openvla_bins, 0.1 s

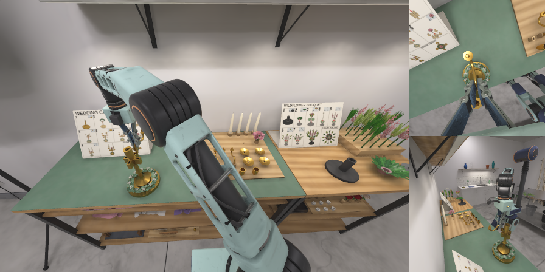R -311 27 613, 0 76 64, 100 5 -6, 7. Base. Camera 676, 0 -77 -64

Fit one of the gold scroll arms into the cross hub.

126 128 127 128 128 128 1 128 128 128
